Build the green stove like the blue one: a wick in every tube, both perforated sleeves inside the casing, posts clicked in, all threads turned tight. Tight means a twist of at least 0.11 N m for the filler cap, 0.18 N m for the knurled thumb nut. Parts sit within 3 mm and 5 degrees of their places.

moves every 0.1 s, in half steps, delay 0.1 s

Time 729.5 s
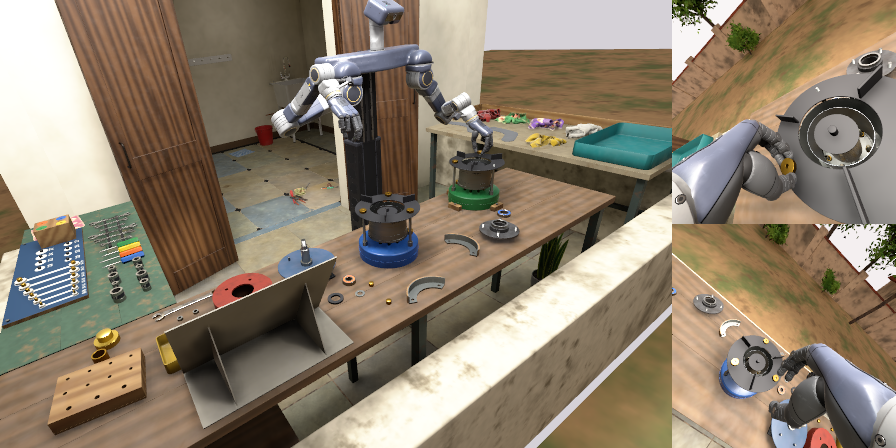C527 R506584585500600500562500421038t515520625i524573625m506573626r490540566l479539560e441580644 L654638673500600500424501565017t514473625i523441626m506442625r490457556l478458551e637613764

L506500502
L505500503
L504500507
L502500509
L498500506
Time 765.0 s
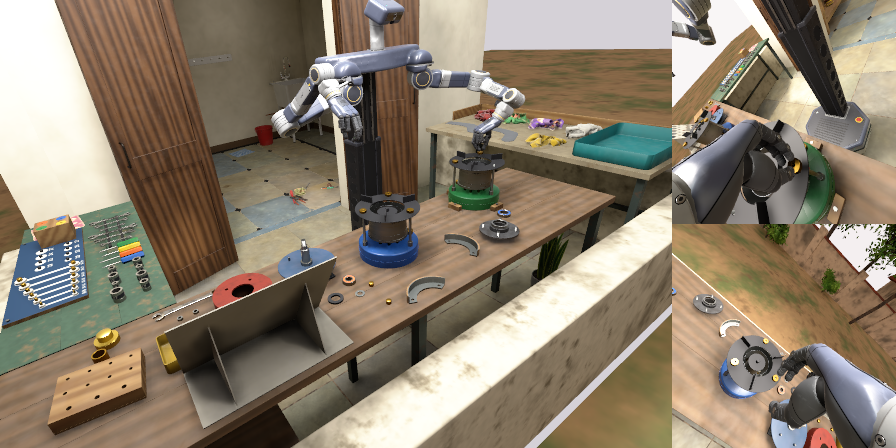C527 R506584585500600500562500421038t515520625i524573625m506573626r490540566l479539560e441580644 L654634673500600500598500518006t514463625i524443625m506442625r490460566l478461560e667574748

L499500502500392500500e465512600
L499500502500392500500
L499500504500392500500e458490586
L499500502498402499500
L499500502499418498500
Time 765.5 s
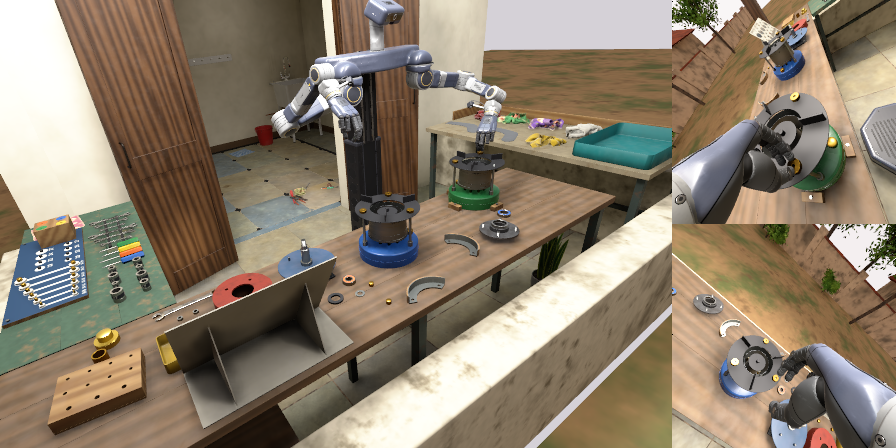C527 R506584585500600500562500421038t515520625i524573625m506573626r490540566l479539560e441580643 L655634673500600500539500592006t514463625i524443625m506442625r490460566l478461560e657573771

L499500502501428498500e489460524
L500500500500432500500e499450512
L498500501500434500500
L498500501500434500500
L498500501500432500500
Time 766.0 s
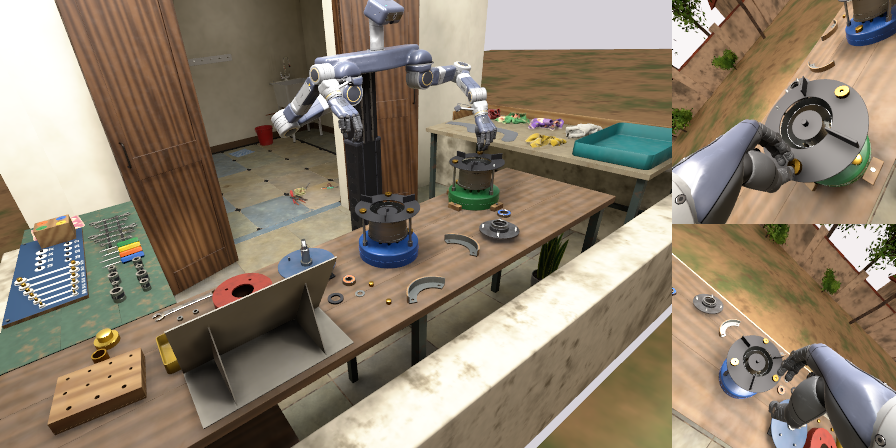C527 R506584585500600500562500421038t515520625i524573625m506573626r490540566l479539560e441580644 L654634673500600501477499597006t514463625i524443625m506442625r490460566l478461560e656567775

L501500502500420500500
L501498502501408498500
L502500501499398498500
L500504500501396498500
L499504502501428498500
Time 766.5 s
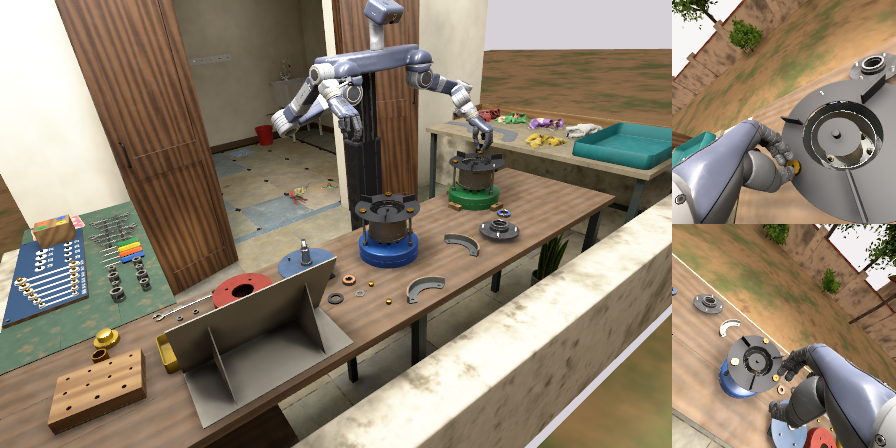C527 R506584585500600500562500421038t515520625i524573625m506573626r490540566l479539560e441580644 L654634673499600499412500547006t514463625i524443625m506442625r490460566l478461560e657592760

L499502502502470499500
L501500504502492499500
hold
L499500504
hold
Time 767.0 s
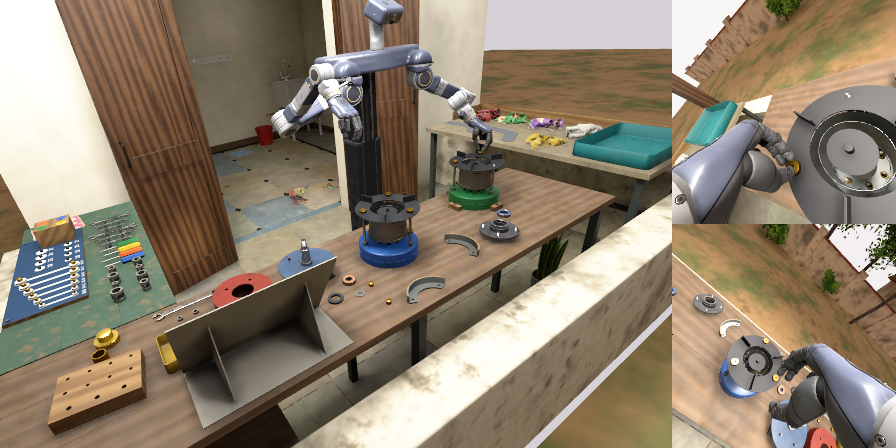C527 R506584585500600500562500421038t515520625i524573625m506573626r490540566l479539560e441580644 L654635673500600500406500535006t514463625i524443625m506442625r490460566l478461560e657595755

hold
L500510500
L499518502500508500500e499494512
L499514504499546502500t501500500e496462555
L503516505501586502500e490424593
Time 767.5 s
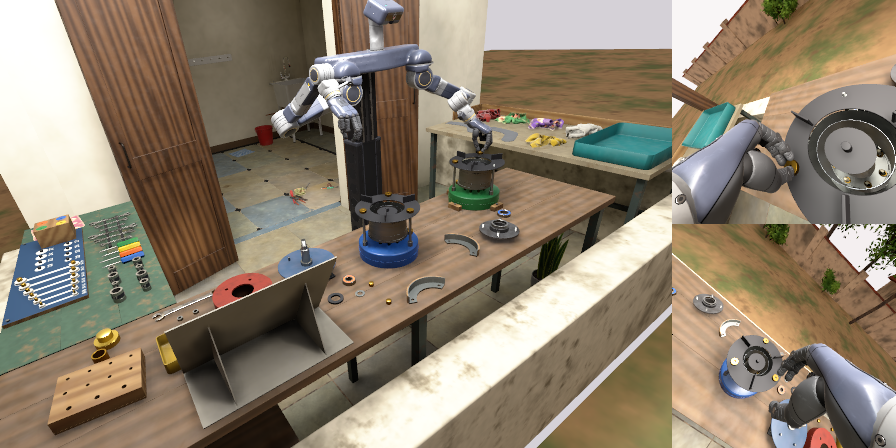C527 R505584585500600500562500421038t515520625i524573625m506573626r490540566l479539560e441580644 L653635672500600500412500548004t514462624i524443625m506442625r490460566l478461560e657591760

L505516505502604501500e487400594
L505516505500604500500e495382567
L507514506499586502500t499503501e502392530
L507514504499564502500t499504501m500500501e509408506
L505514503498554499500t498505501
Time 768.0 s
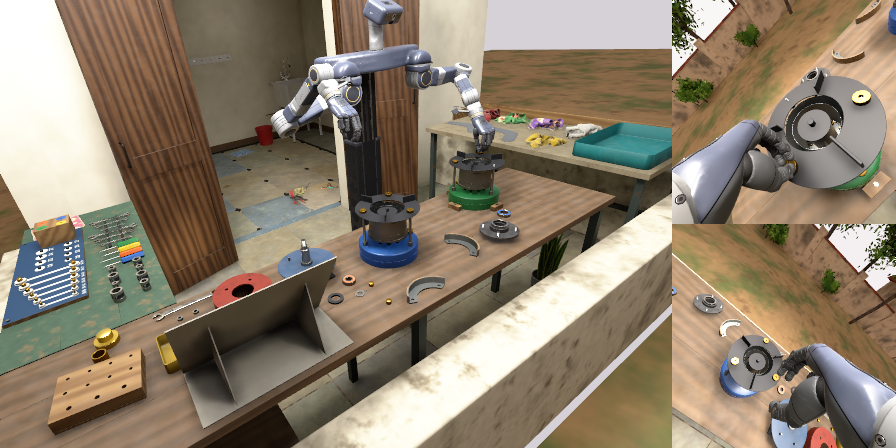C527 R505584585500600500562500421038t515520625i524573625m506573626r490540566l479539560e441580644 L653636673499600501476499597002t517461624i524443625m506444625r490460566l478461560e658562772

L507512504498554499500t497505501
L509512505500552500500t496505501e506488487
L507512504500552500500t496506501m501498501e500550508
L505512503498554501500t494505501m501497501e493590512
L505512503498556501500t494505501e493596502
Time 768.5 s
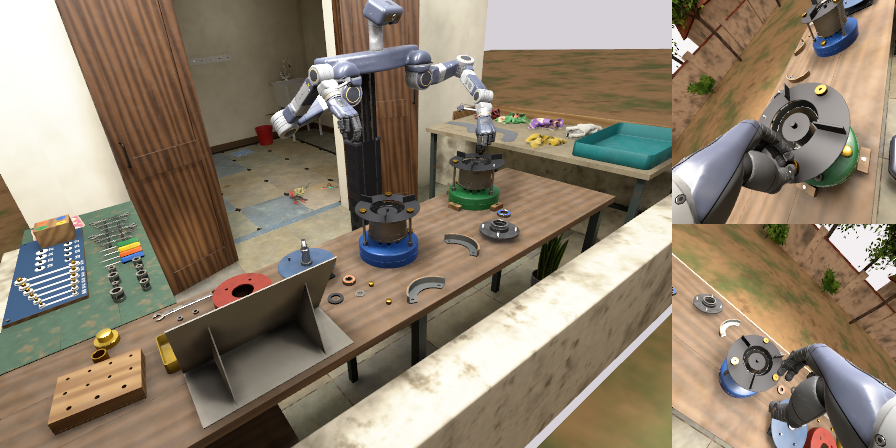C527 R505584585500600500562500421038t515520625i524573625m506573626r490540566l479539560e441580643 L654636673500600500524500597004t518463624i524443625m507444625r490460566l478461560e658563771

L505512503500572500500t493505501e504588476
L503512503500594500500m500498501e521562444
L504510501500608500500e534532418
L504510501499610502500t495505502e538510405
L504510499498610501500e536496396
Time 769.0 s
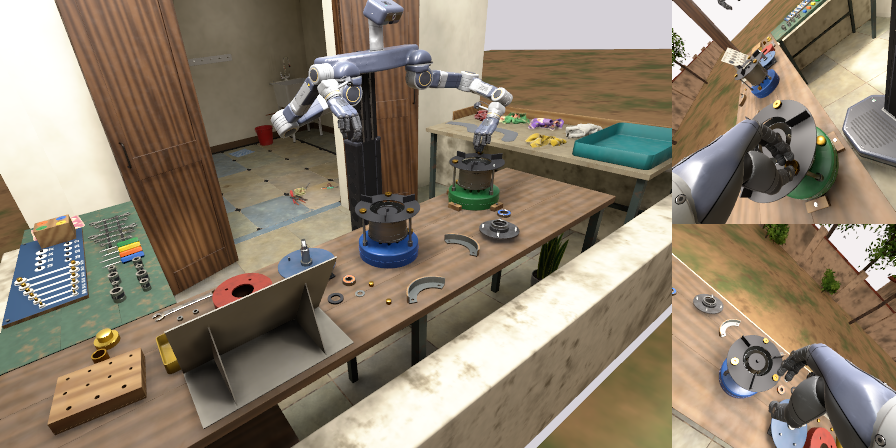C527 R505584585500600500562500421038t515520625i524573625m506573626r490540566l479539560e441580643 L654636673500600501588500547005t515463624i524443625m507442625r490460566l478461560e664575756

L504510499498610501500m499499501e530482394
L502510499500610500500t495506501e523474390
L502508501500606500500t500501500e513480396
L502500501500572500500t501499500i500501500m500497502e505486435
L501490502t503497499
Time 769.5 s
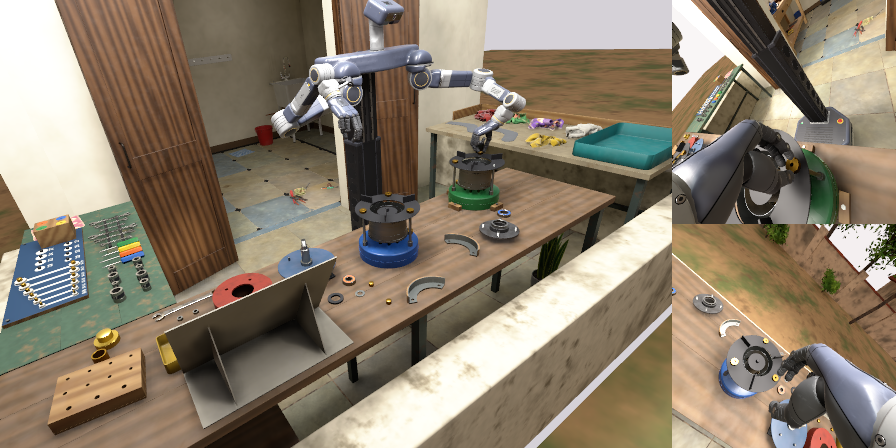C527 R506584585500600500562500421038t515520625i524573625m506573626r490540566l479539560e441580644 L654636672500600500591500460010t512467625i524441626m506444625r490460566l478461560e670570731

L503488505501472498500t503497499m500497502
L500488506500422500500t502497499m501500500e495510567
L500494506500398500500m500502499e486520598
L499496504500392500500t501499500
L499500504500392500500e468522603
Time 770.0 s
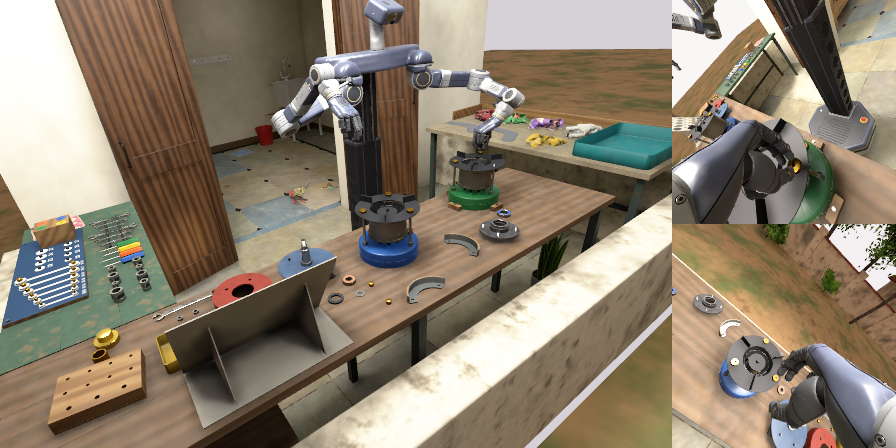C527 R506584585500600500562500421038t515520625i524573625m506573626r490540566l479539560e441580644 L654634673500600501597500524006t515463624i524443626m506443626r490460566l478461560e667573749

L499500502500392500500e463506600
L499500502500394500500
L499500502501394498500e462482581
L499500502501404498500
L498500501498420499500e482458535
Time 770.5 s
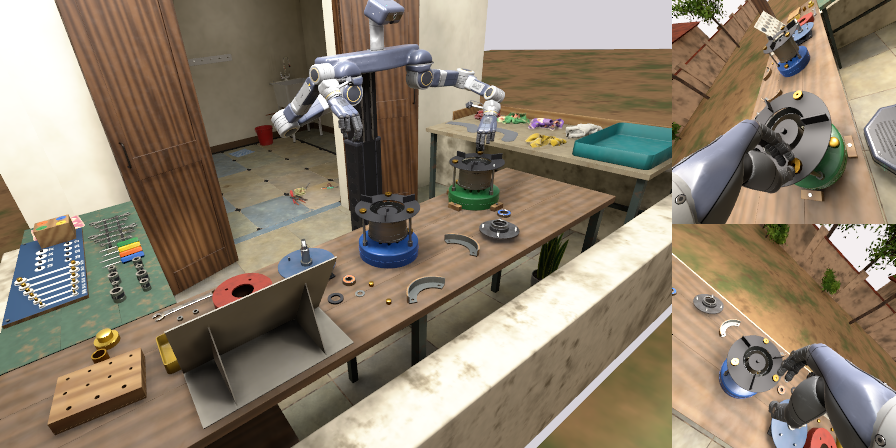C527 R506584585500600500562500421038t515520625i524573625m506573626r490540566l479539560e441580644 L655634673500600501535499594005t515463624i524443626m506443626r490460566l478461560e657571772

L498500501498428499500e489462524
L499500502500432500500e492486514
L499500502500434500500
L499500502500434500500
L499502502500428500500
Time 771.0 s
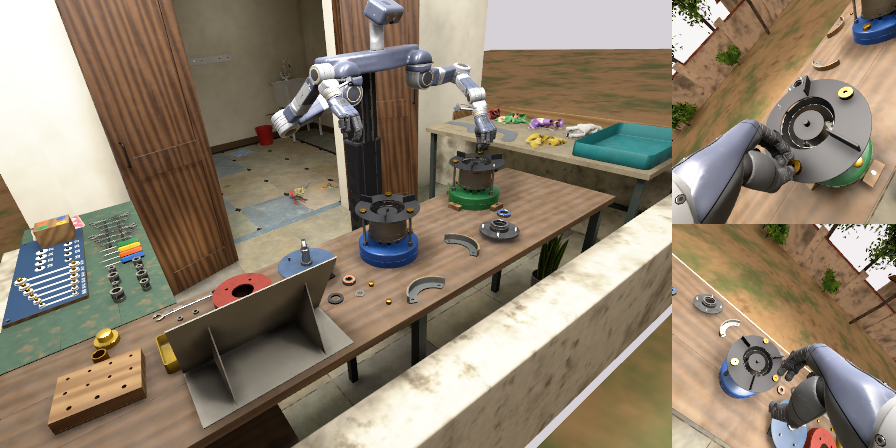C527 R506584585500600500562500421038t515520625i524573625m506573626r490540566l479539560e441580644 L654634673499600501473499596005t515463624i524443626m506443626r490460566l478461560e655569775

L500500500501414498500
L502498501501402498500
L502500501501396498500
L500504500501406498500
L498504501501444498500
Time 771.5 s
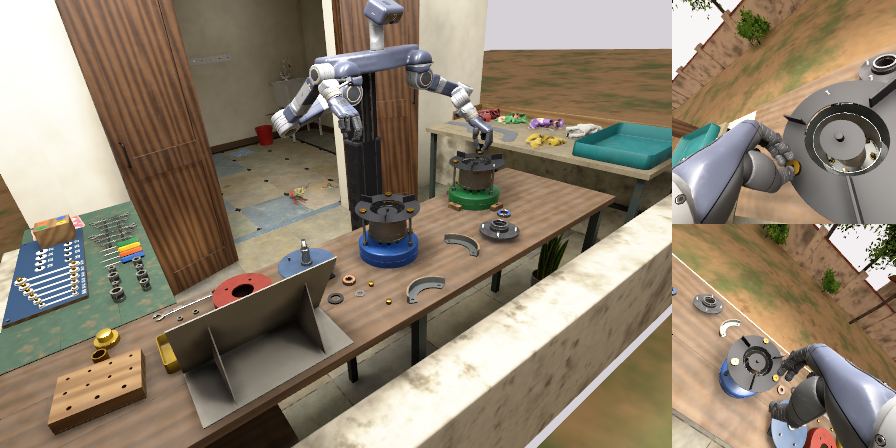C527 R506584585500600500562500421038t515520625i524573625m506573626r490540566l479539560e441580643 L654635673499600499410500543005t515463624i524443626m506443626r490460566l478461560e657594758

hold
hold
hold
hold
L500510500
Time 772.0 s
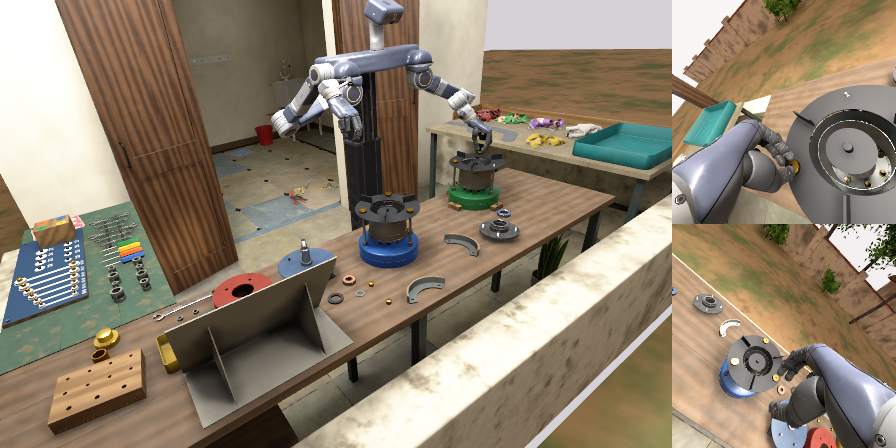C527 R506584585500600500562500421038t515520625i524573625m506573626r490540566l479539560e441580644 L654635673500600500406500535005t515463624i524443626m506443626r490460566l478461560e657595756

L500518500500506500500
L501514502500544500500e494466554
L501514504502586501500e492424591
L503514505502606501500e489400594
L505514505499606502500m501498501e495382567
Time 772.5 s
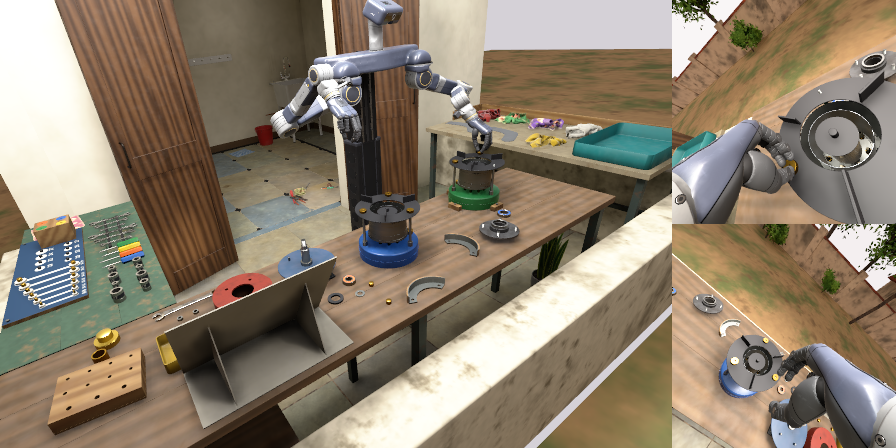C527 R505584585500600500562500421038t515520625i524573625m506573626r490540566l479539560e441580643 L653636673500600501437500577004t515463624i524443626m506444625r490460566l478461560e656581770

L507514506499586502500
L507514504499564502500
L506512502499556502500t500501500
L506512502498554501500t499501500m500497501
L508512502498554499500
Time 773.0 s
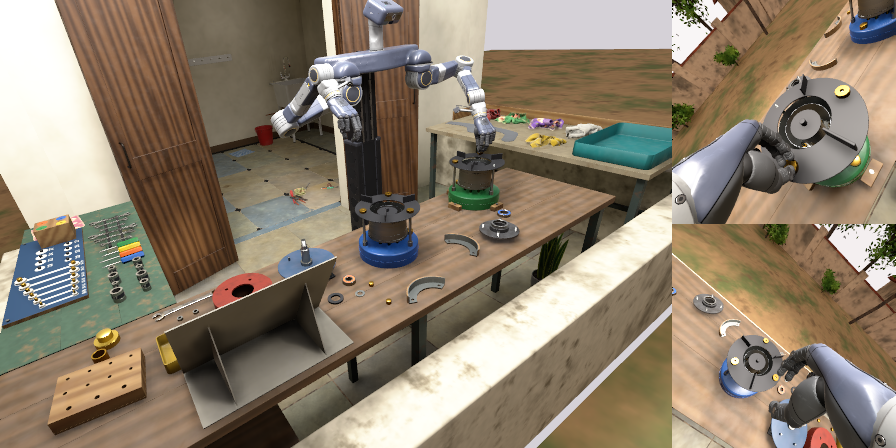C527 R505584585500600500562500421038t515520625i524573625m506573626r490540566l479539560e441580643 L653636673500600501496499600005t516464624i524443626m507444624r490460566l478461560e659556771

L508512502498554499500t499501501m500496502
L506512502498556501500t498501501
L504512501498560501500
L504512501499578502500t497501501
L502512501499598502500e527550439
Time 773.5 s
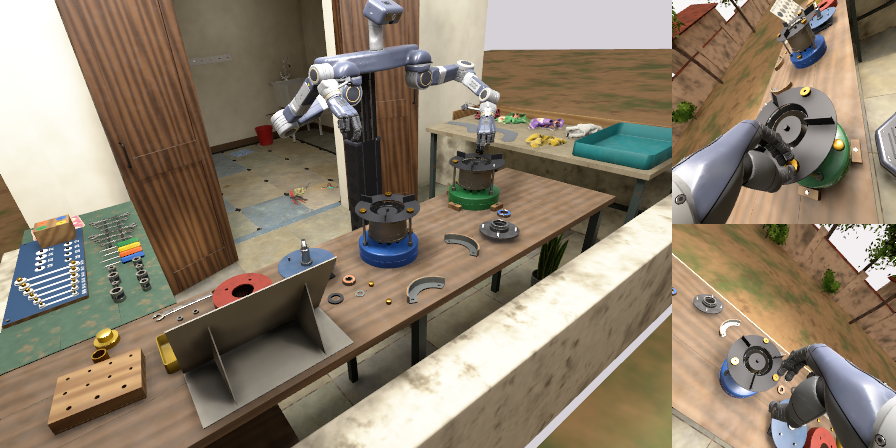C527 R505584586500600500562500421038t515520625i524573625m506573626r490540566l479539560e441580643 L654636673500600501550499586005t517462625i524443626m506443625r490460566l478461560e660567768

L502510499499608502500t496502500e534532418
L502510499498610501500e536514404
L502510499498610501500t496503500e532504395
L502510499500610500500t495503500e525498391
L501510498500608500500e517496391
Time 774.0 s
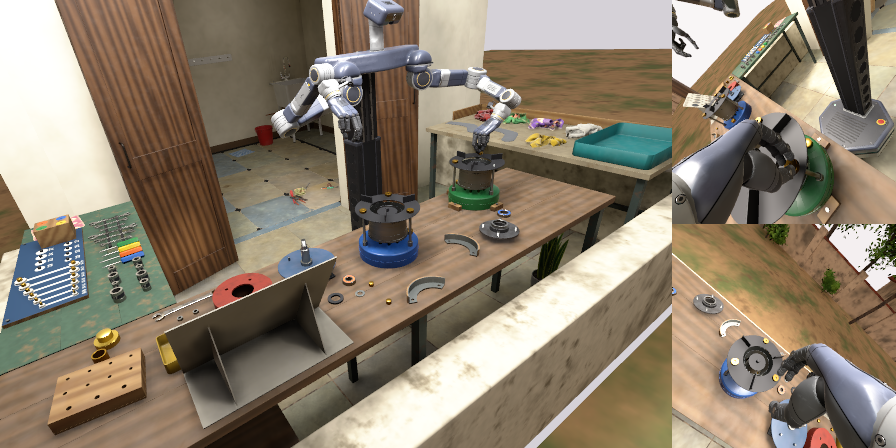C527 R506584585500600500562500421038t515520625i524573625m506573626r490540566l479539560e441580643 L654636673500600500600500504005t516462624i524443626m506442625r490460566l478461560e669570743

L501508498499600502500e509490405
L501498498499564502500
L500488500500526500500t500501500
L499488502t502499500
Lt503498500m500501500
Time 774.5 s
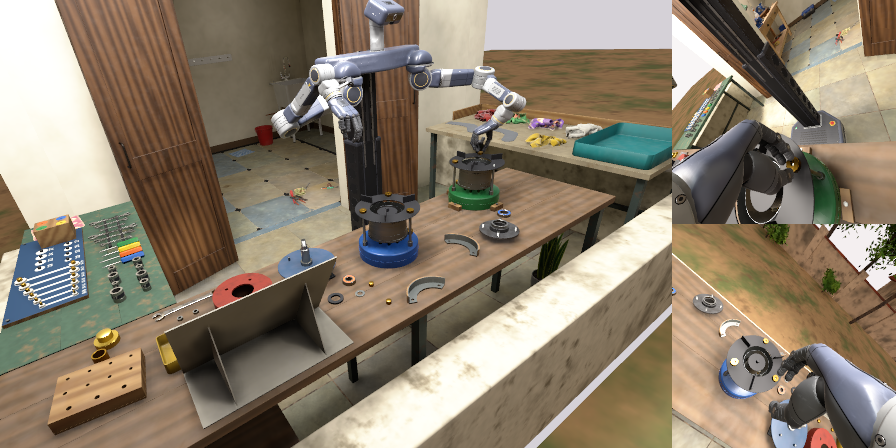C527 R506584585500600500562500421038t515520625i524573625m506573626r490540566l479539560e441580644 L654635673500600500590500456008t513465624i524443626m507441626r490460566l478461560e670567730

Lm500502499
hold
hold
hold
L499498502500454500500t500509500i500492500m500492500e498508537
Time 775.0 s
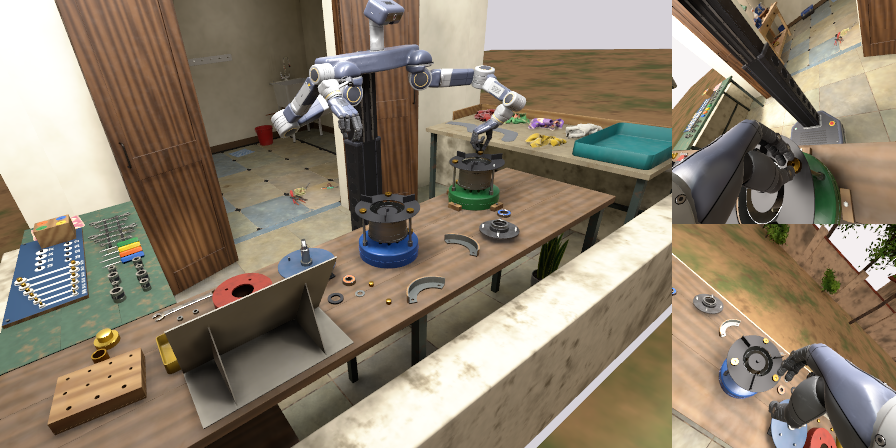C527 R506584585500600500562500421038t515520625i524573625m506573626r490540566l479539560e441580644 L654635673500600500590500456005t515463624i524443626m507443625r490460566l478461560e670567730

L499498504500408500500t500514500i500486500m500487500e494508583
L500498506500390500500
L500498506500390500500e478510606
L501498502500390500500
L499500502501390498500e465492598
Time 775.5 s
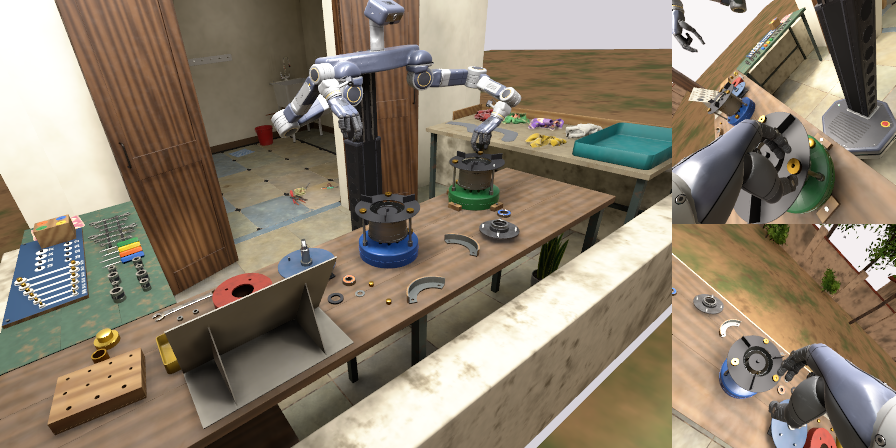C527 R506584585500600500562500421038t515520625i524573625m506573626r490540566l479539560e441580644 L655635673500600501588500548032t515477624i524429626m507430625r490460566l478461560e666570756

L499500502501390498500
L499500502498394499500e466458572
L498500501498416499500
L499498502498440499500e493428511
L501500502500450500500
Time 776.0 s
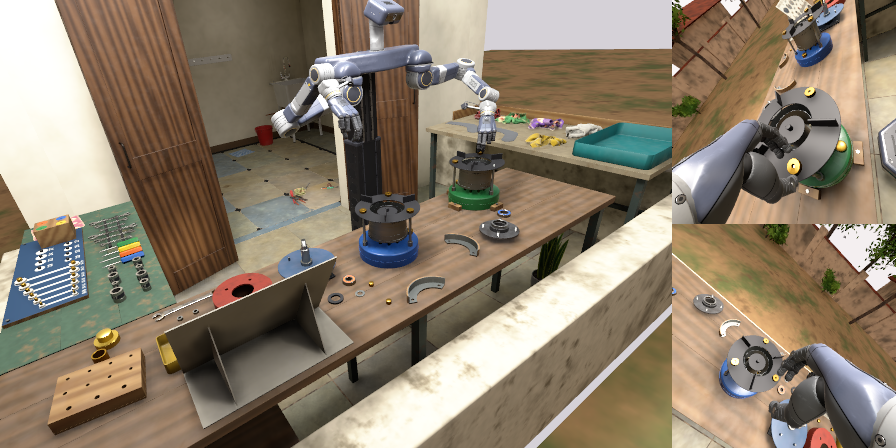C527 R506584585500600500562500421038t515520625i524573625m506573626r490540566l479539560e441580643 L654634673500600500522500597033t515477624i524429626m507430625r490460566l478461560e659557770

L499500502501452498500e502430486
L498500501500452500500e500462492
L495500503500452500500e497518512
L497500503500452500500e492572529
L502498501498450499500
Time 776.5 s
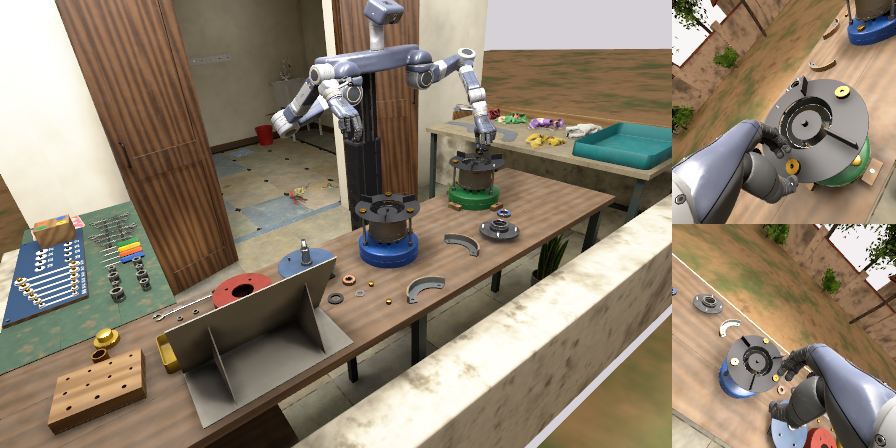C527 R506584585500600500562500421038t515520625i524573625m506573626r490540566l479539560e441580644 L653635673499600501479499598033t515477624i524429626m507430625r490460566l478461560e658555771

L504500501499450498500
L504506501501466498500
L502512501500486500500
L500518500
L499518502
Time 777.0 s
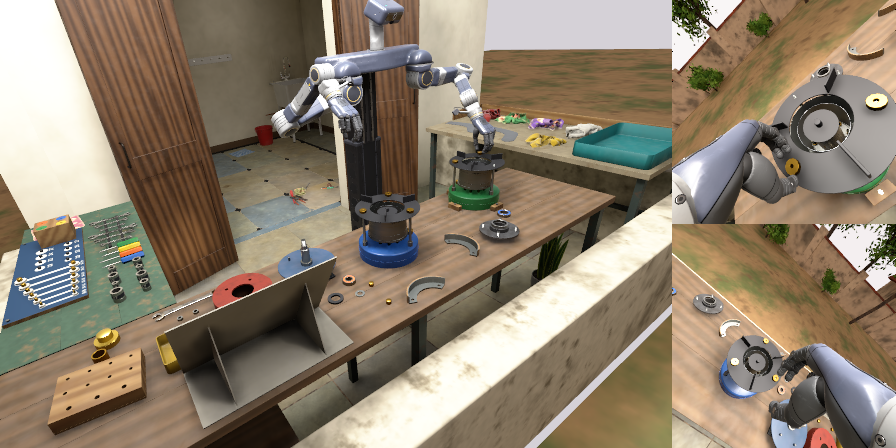C527 R506584585500600500562500421038t515520625i524573625m506573626r490540566l479539560e441580644 L654637673500600500455500589033t515477624i524429626m507430625r490460566l478461560e657569772

L499512504
hold
hold
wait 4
L499498504
hold
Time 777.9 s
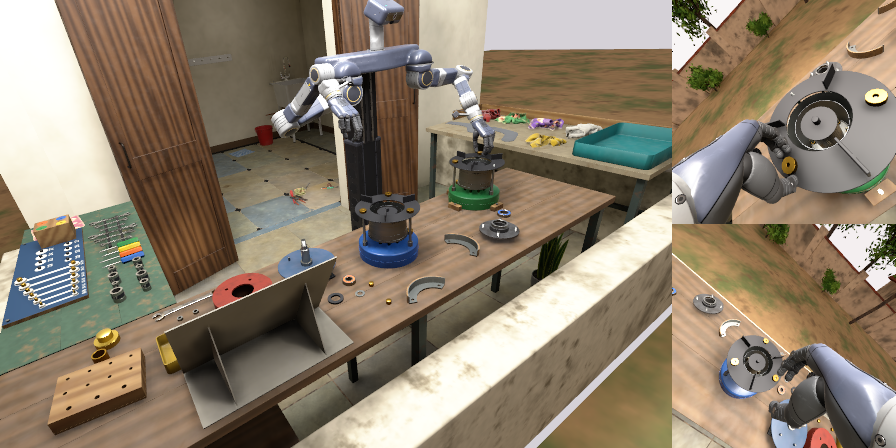C527 R506584585500600500562500421038t515520625i524573625m506573626r490540566l479539560e441580644 L654639673500600500456500590033t515477624i524429626m507430625r490460566l478461560e657570773

hold
L497500503
L495500503
L495500503
hold
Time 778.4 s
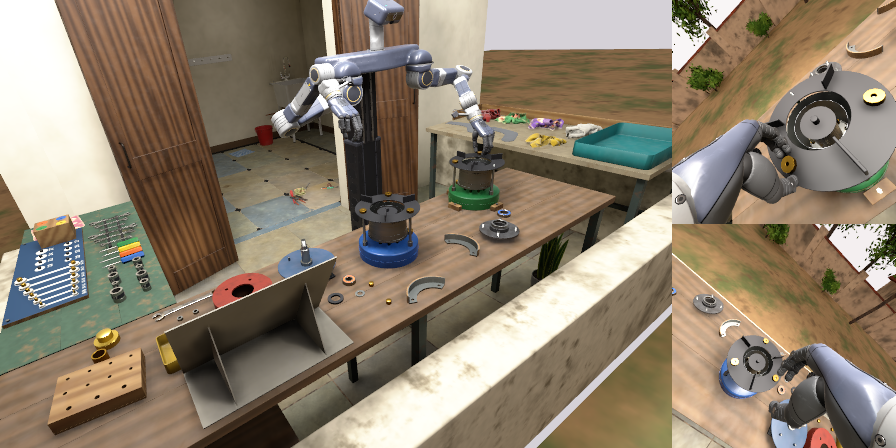C527 R506584585500600500562500421038t515520625i524573625m506573626r490540566l479539560e441580644 L653639673500600500456500590033t515477624i524429626m507430625r490460566l478461560e657570773

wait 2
Lt500495500i500506500m500506500
hold
Lt500495500i500506500m500506500
Lt500496500i500506500m500506500
Lt500496500i500506500m500506500
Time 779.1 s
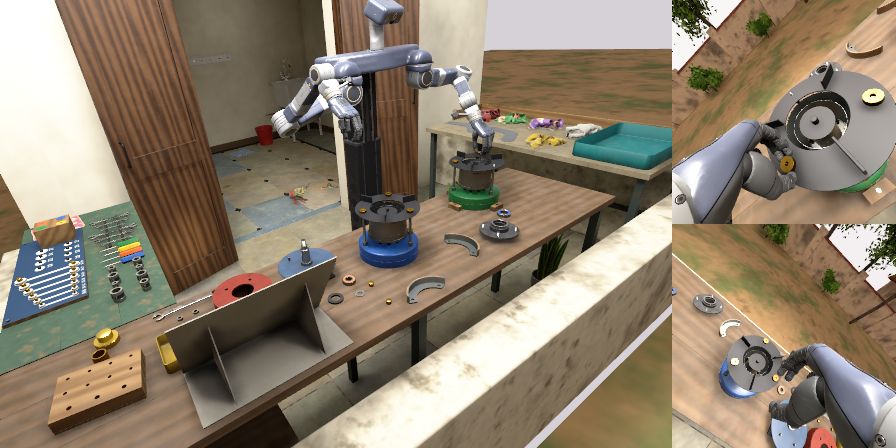C527 R506584585500600500562500421038t515520625i524573625m506573626r490540566l479539560e441580644 L653639673500600500456500590021t515472624i524436626m507436626r490460566l478461560e657570773

Lt500499499i500502499m500502499
Lt501488497i499506498m499506497r500499499l500500499
Lt502476492i498511496m499511494r500500497l501500497
Lt503470488i497515495m499515493
Li497515494r500500497l501499497
Lt503471488i497516494m499516493r500500497
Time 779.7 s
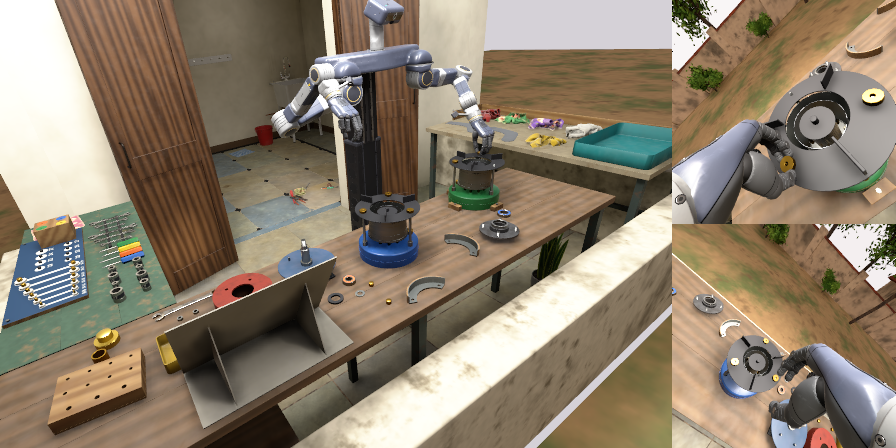C527 R506584585500600500562500421038t515520625i524573625m506573626r490540566l479539560e441580644 L653639673500600500456500590016t516469624i524438625m506438625r490460563l479460556e657570773

Lt501478493i498512496m499513495r500500497l500500498
Lt501480493i498511496m500512495r500500497l500500498
Ll500500498
Lt500479493r500499497l500499498
L499498504500510500500
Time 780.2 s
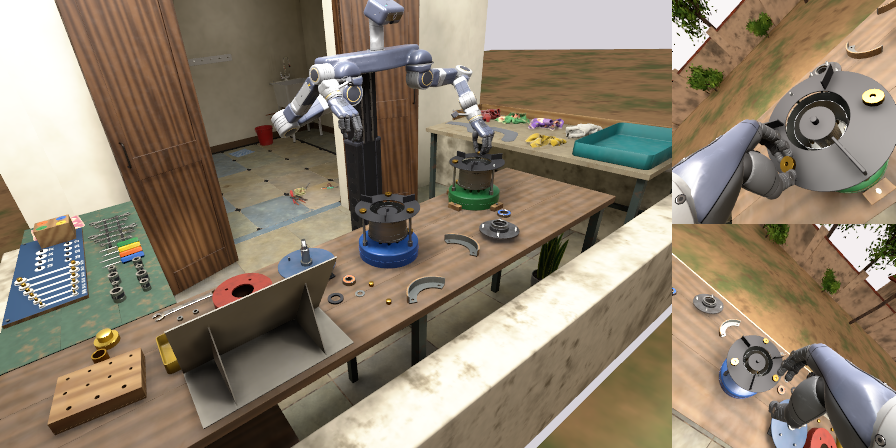C527 R506584585500600500562500421038t515520625i524573625m506573626r490540566l479539560e441580644 L653639673500600500455500590017t516470624i524438625m506438625r490460558l479459553e657570773

L499498504500530500500
L499500504500544500500t501477492i498512496r500499499l500499498
L497498503500548500500t501474491i498513496m499514494e518400472
L497498503500546500500t502470488i497515495m499516493r499499499
L499498502500530500500t502471488r499499499
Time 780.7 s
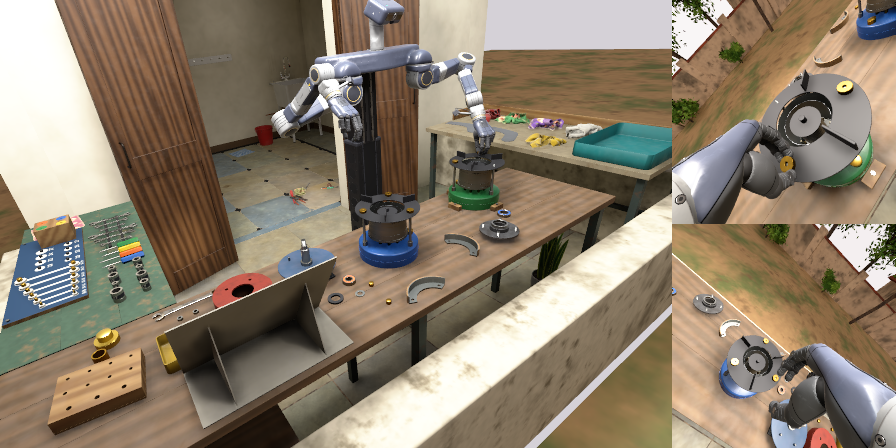C527 R506584585500600500562500421038t515520625i524573625m506573626r490540566l479539560e441580644 L653639674500600500490500599016t515469624i524439626m506437626r490458556l478458551e660550768

Lm499517492r499498499
Lt501473489m499516493
L501498502t500480493i499511496m500512495
hold
Lt501477491i498513495m499514493
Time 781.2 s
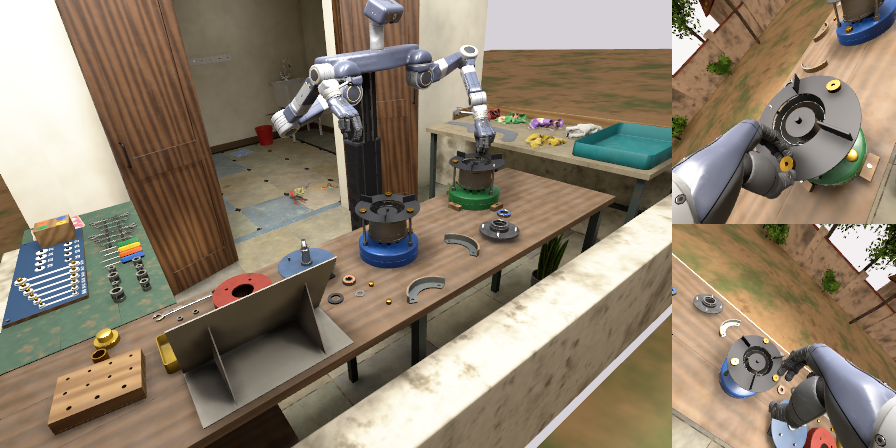C527 R506584585500600500562500421038t515520625i524573625m506573626r490540566l479539560e441580644 L653639674500600500495500600016t515469624i524439625m507437626r489457556l478458551e660547766

L499498502500502500500t501472489i497514495m499516493
L499498502500514500500t501475490i497512495m499514493e501498498
L499498502500530500500e499522512
L499498502500538500500t501478492i498511496m499513494e495556526
L499498502499540502500t501475491i498513496m499514494e493578527
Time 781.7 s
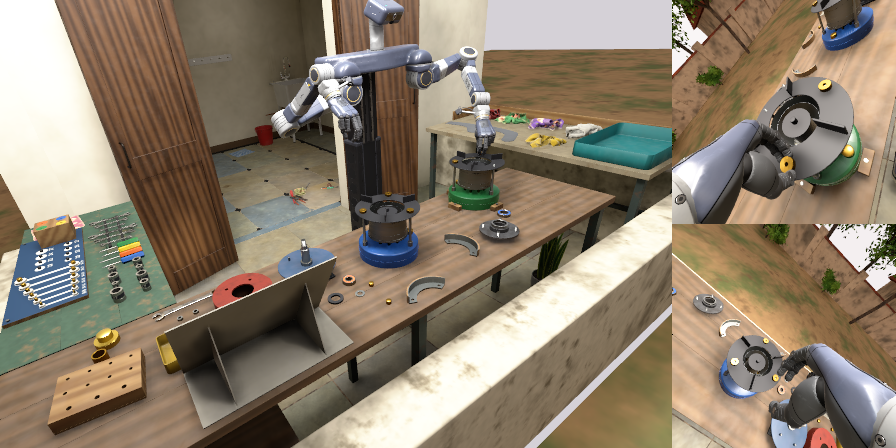C527 R506584585500600500562500421038t515520625i524573625m506573626r490540566l479539560e441580644 L654639673500600501513499599016t515470624i524439625m506438625r489457556l478458551e660553768

L499498502498540501500i498512496e491582518
L499496502498536499500m500513494e495566505
L498498501500520500500t500479493i498510497m500512495
hold
hold
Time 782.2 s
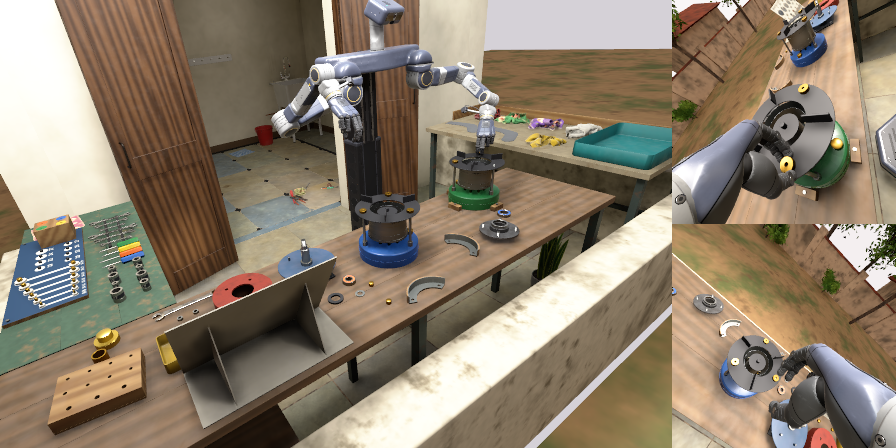C527 R506584585500600500562500421038t515520625i524573625m506573626r490540566l479539560e441580644 L654639673500600500535500594017t515470624i524439626m506438626r489457556l478458551e659566771

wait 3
L498496501
hold
hold
L498496501500544500500m500511495
L498496501498584499500
L498496501498566501500e520524458
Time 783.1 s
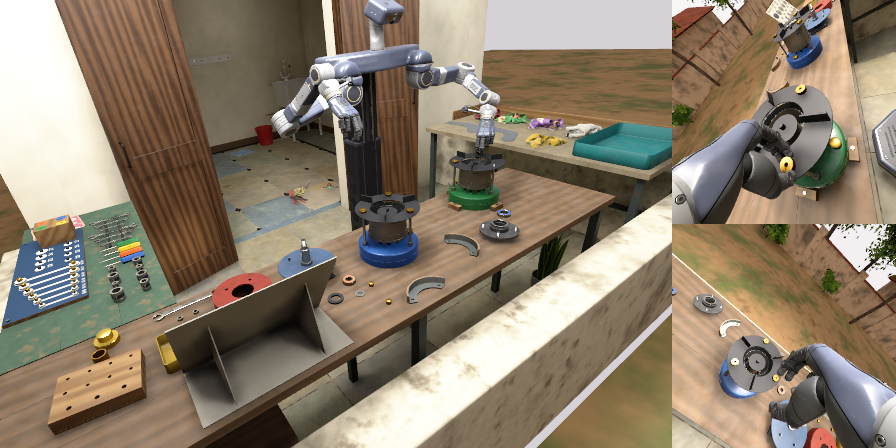C527 R506584585500600500562500421038t515520625i524573625m506573626r490540566l479539560e441580644 L654639674500600500554499584017t515470624i524439626m506438626r489457556l478458551e661571766

Lt502475491i498511496m499513494
Lt502472489i498513495m499514493
L496496501500500500500t502469487i498514494m499515492
L498496501500506500500m500515493
L498496501500542500500i497513495
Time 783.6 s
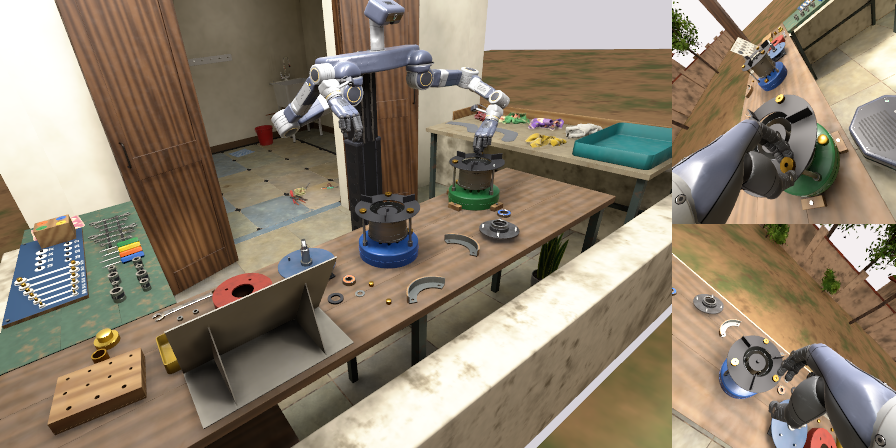C527 R506584585500600500562500421038t515520625i524573625m506573626r490540566l479539560e441580644 L654639674500600500570500571016t515470624i524440625m506438625r489457556l478458551e662571763

L498496499500578500500m499515493e528504427
L496494499500564500500
L496494499500528500500
hold
hold
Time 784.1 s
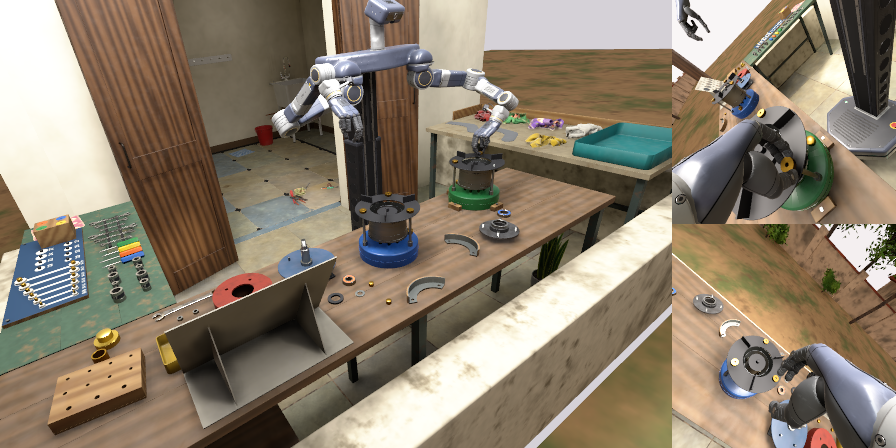C527 R506584585500600500562500421038t515520625i524573625m506573626r490540566l479539560e441580644 L654639673500600500593500537016t518470624i523439625m505439625r489457556l478458551e666572753

L496496501500534500500t498470487i498515494
L496496501500568500500e519492430
L496496499500582500500
L496494499500580500500t496470488m500513494e513488421
L495494503500552500500
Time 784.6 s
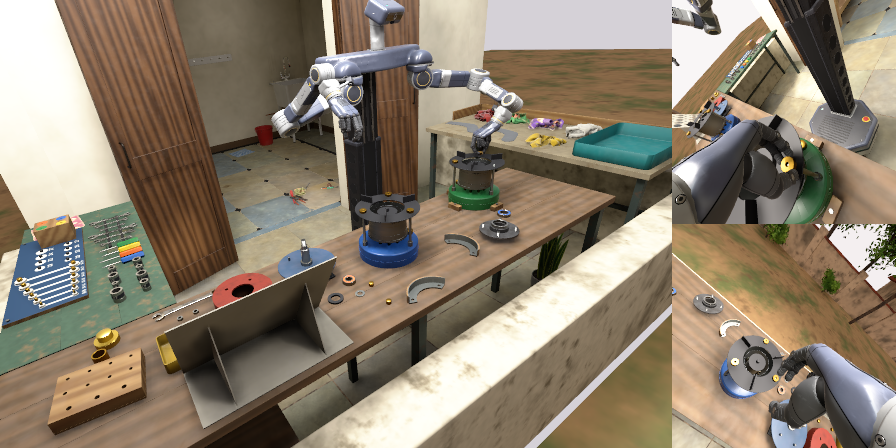C527 R506584585500600500562500421038t515520625i524573625m506573626r490540566l479539560e441580644 L654639673500600500600500491015t516469624i524437626m505442624r489457556l478458551e669571738

Lt498470487i497518493m500509495
hold
hold
L495496503500504500500
L495496503500524500500
